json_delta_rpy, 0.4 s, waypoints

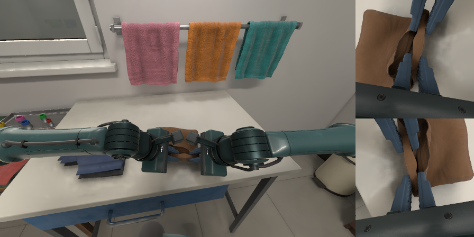R 389 -108 822, 54 34 -77, 84 -18 51, 12. L 401 -47 823, 34 -53 -77, -85 18 -50, 12. Base. Camera 115 -13 1188, 79 -12 -60, -15 -99 0

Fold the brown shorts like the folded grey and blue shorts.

{"right": {"position": {"x": -22.1, "y": 4.5, "z": -1.8}, "rotation": {"roll": 1.7, "pitch": 7.7, "yaw": -0.4}, "grip": 0.32}, "left": {"position": {"x": -21.4, "y": 4.4, "z": -2.2}, "rotation": {"roll": 1.1, "pitch": 6.8, "yaw": 0.1}, "grip": 0.32}, "base": {"forward": 0.3, "left": -0.3, "turn_left": 0.0}}
